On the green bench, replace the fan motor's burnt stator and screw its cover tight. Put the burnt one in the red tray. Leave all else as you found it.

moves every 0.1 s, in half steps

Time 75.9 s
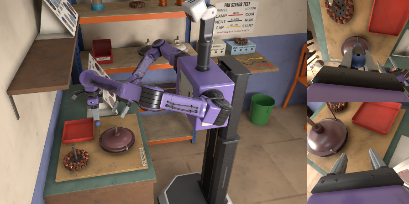C533 R446720561454571447425500566066e510654660 L429688513501600501474499597033e499630467

L500504502498358498500
L500504502498358500500
L500504500500360500500
L500504500500360500500
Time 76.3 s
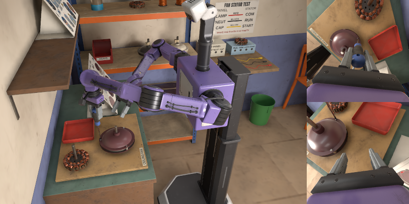C533 R446720561454571447425500566066e510654660 L429688513500600501410499544033e499630466

L498504500500360500500
L498504500500358498500
L498504500500358498500
L498502500500366500500
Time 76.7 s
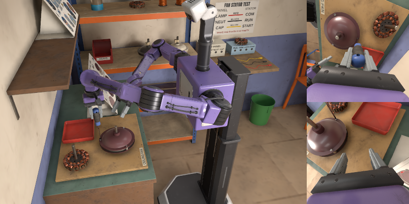C533 R446720561454571447425500566066e510654660 L429688513499600501408500461033e499631466

L500496500500406500500
L500490500500460500500
L500490500500536500500
L500492500500596500500
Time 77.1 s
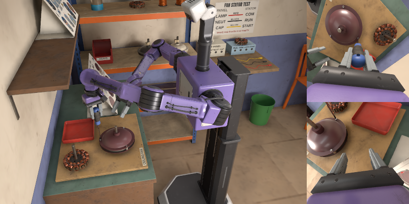C533 R445720561454571447425500566066e510655660 L429687513499600501415500448033e499630466

L502496500500632500500
L502498500502642500500
L502498500502644500500
L500498500502646500500
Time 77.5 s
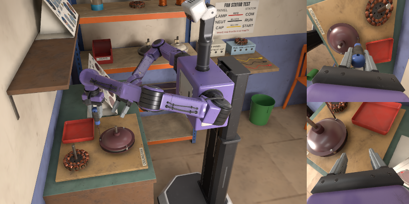C533 R445720561454571447425500566066e510654660 L429686513501600501405500531033e499630466

L500498500500646502500
L502500500500646502500
L502500500502646502500
L502500498502646500500
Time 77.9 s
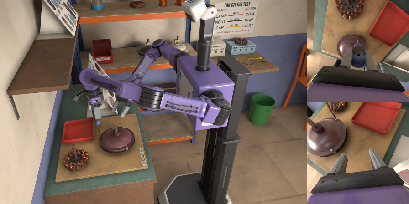C533 R446720561454571447425500566066e510654660 L429686513501600501455500589033e499630467

L500500498502644500500
L500500498500644500500
L500498500500644500500
L500498500500646500500
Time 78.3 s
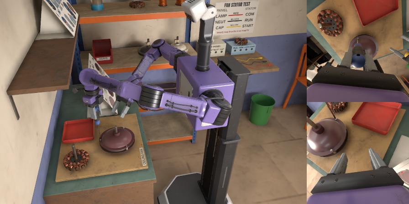C533 R445720561454571447425500566066e510654660 L429686513502600499551500586033e499630468

L500498498502646500500
L500500498502646500500
L500500498502646500500
L500500500502646500500
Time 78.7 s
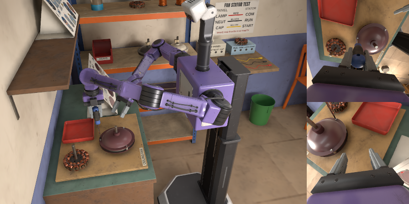C533 R446720561454571447425500566066e510654660 L429686513501600499597499524033e499629468

L498498500502646500500
L500500500500640500500
L500502500500620500500
L500508500500592500500
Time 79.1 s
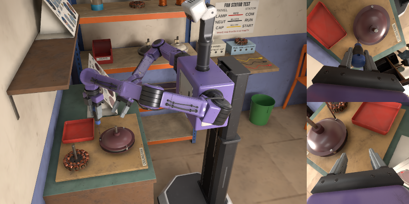C533 R446720561454571447425500566066e510654660 L429687513500600498577499437033e500629468

L500510500500554500500
L500510500500526500500
hold
L500504498
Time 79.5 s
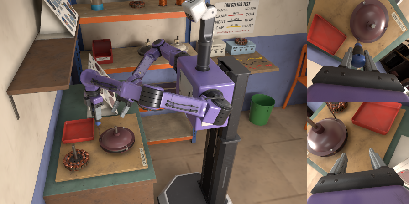C533 R446720561454571447425500566066e510654660 L429688513499600499565499424033e499629467

hold
hold
L500504500500452500500
L502504500500404500500
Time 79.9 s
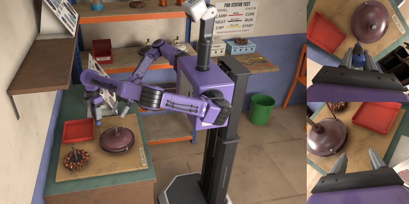C533 R446720561454571447425500566066e510654660 L429688513500600499575500434033e499630467

L502504500498366500500
L502504500498360500500
L500504500500360498500e500498506
L500504500500360498500
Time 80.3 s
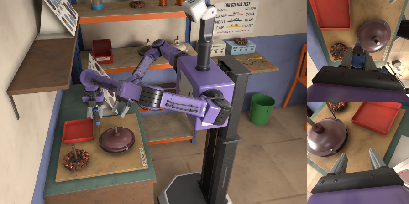C533 R446720561454571447425500566066e510654660 L429688513501600499599500512033e499630468

L502504500500358498500
L502504500498358500500
L502504500498358500500
L502504500498360498500
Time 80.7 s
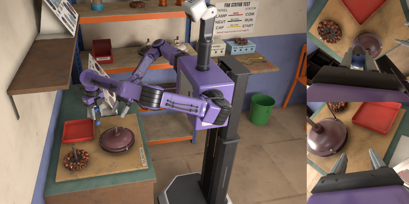C533 R446720561454571447425500566066e509654660 L429688513501600500556500583033e499629468

L500504500500360498500
L500504500500360498500
L500504500500358498500
L500504502498358498500
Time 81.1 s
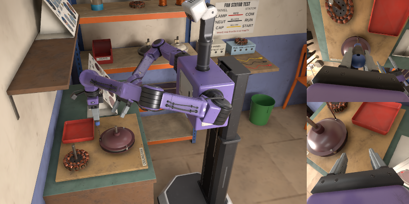C533 R446720561454571447425500566066e509654660 L429688513501600501474499597033e499630467

L500504502498358498500
L500504502498360498500
L500504500500360500500
L500504500500360500500
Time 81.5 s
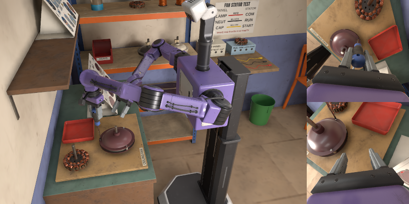C533 R446720561454571447425500566066e509654660 L429688513500600501415500553033e499630467

L500504500500358500500
L498504500500358498500
L498504500500358498500
L498502500500368500500
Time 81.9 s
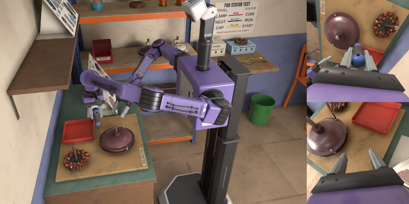C533 R446720561454571447425500566066e509654660 L429688513499600501408500460033e499631466

L500496500500408500500
L500490500500460500500
L500488500500536500500
L500492502500594500500
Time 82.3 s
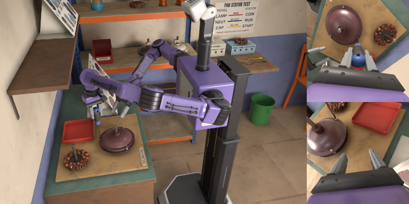C533 R445720561454571447425500566066e509654660 L429686513499600501415500448033e499630466

L502496500500632500500
L500498500502642500500
L500498500502646500500
L502500500502646500500
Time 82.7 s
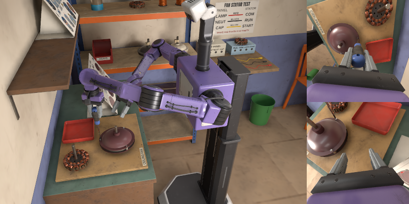C533 R445720561454571447425500566066e510654660 L429686513501600502405500532033e499630466

L502500500500646502500
L502498500500644502500
L500498500502644502500
L502500500502644500500
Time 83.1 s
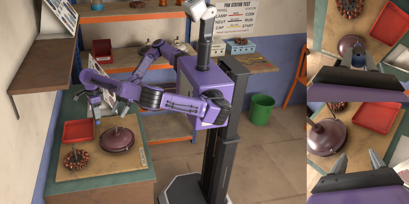C533 R446720561454571447425500566066e509654660 L429686513501600501465500594033e499630467

L500500498502646500500
L500500498500646500500
L500498498500646500500
L500500498500646500500
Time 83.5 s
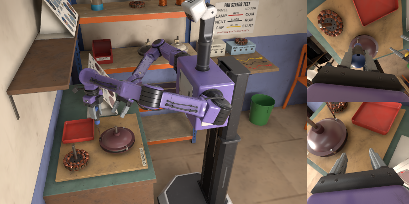C533 R445720561454571447425500566066e509654660 L429686513502600499552500586033e499629468

L500500498502646500500
L500500500502646500500
L500498500502644500500
L500498500502644500500
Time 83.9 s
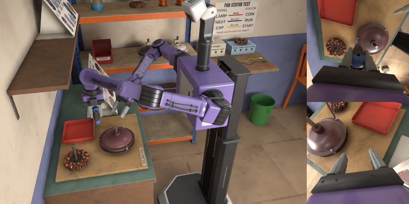C533 R445720561454571447425500566066e509654660 L429686513501600499599499513033e499629468

L500498500502644500500
L500500498500642500500
L500504498500622500500
L500508500500594500500
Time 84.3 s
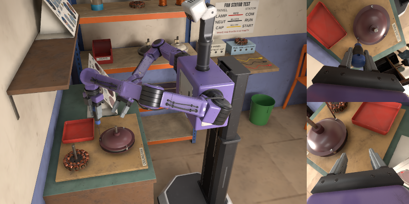C533 R446720561454571447425500566066e509654660 L429686513500600498582499442033e500629468

L500510500500554500500
L500510500500524500500
hold
hold
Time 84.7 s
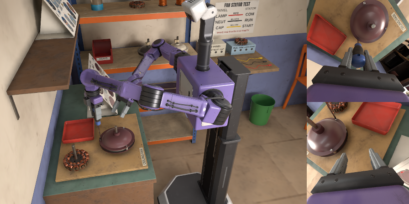C533 R446720561454571447425500566066e509654660 L429688513499600499565500424033e499629467

L500504498500452500500
L500504498500404500500
L500504500498368500500
L500504500498360498500
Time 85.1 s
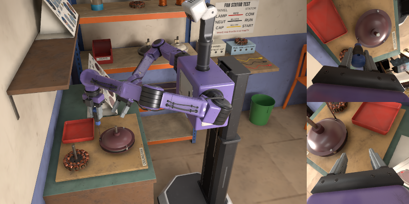C533 R446720561454571447425500566066e509654660 L429688513500600499595500470033e499629467

L502504500498360498500
L502504500498360500500
L502504500498360500500e502498502
L502504500500358500500
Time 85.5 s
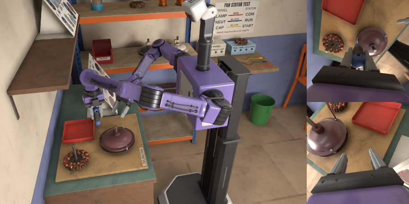C533 R446720561454571447425500566066e509654660 L429688513501600499586500552033e499630468

L500504500500358498500
L500504500498358498500
L500504502498360498500
L502504502498360500500
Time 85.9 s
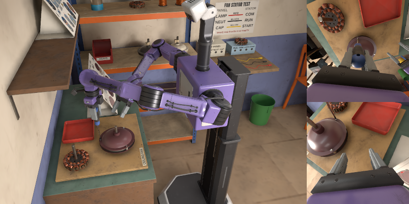C533 R446720561454571447425500566066e510654660 L429687513502600500527500596033e499630468

L502504500498358500500
L500504500500358500500
L500504500500358498500
L500504500500360498500
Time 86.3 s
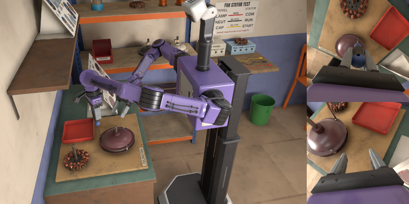C533 R446720561454571447425500566066e510654660 L429687513501600501445500583033e499630467

L500504502500360498500
L500504502500360500500
L498504502498358500500
L498504500500358500500
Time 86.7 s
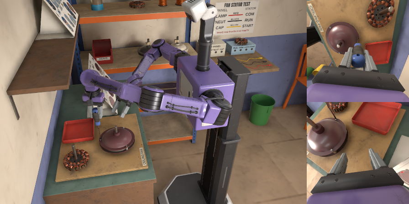C533 R446720561454571447425500566066e510654660 L429687513500600501400499502033e499631466

L498504500500358498500
L498502500500368500500
L498496500500406500500
L500490500500460500500
